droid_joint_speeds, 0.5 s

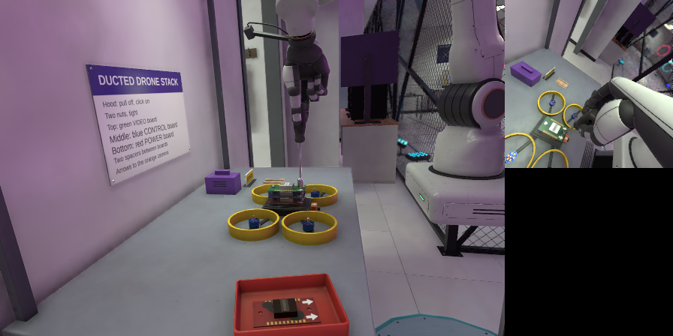R joints -26 2 107 -67 108 89, 490 72 1144, 2 1 -100, -2 -100 -1, 23, tips 21 44 176, 33 88 178, 9 89 178, -14 60 80, -31 60 72. Torso joints 562. Base. Camera 383 887 1215, 28 -93 -25, -96 -27 -8

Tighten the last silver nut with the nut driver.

[0.37, 0.51, -0.64, 0.13, 1.12, 0.78, 0.94, 0.000, 0.000, 0.000, 0.000, 0.000, 0.000, 0.000, 0.000, 0.000, 0.000, 0.000, 0.000, 0.000, 0.000, 0.000, 0.000, 0.000, 0.000, 0.000]
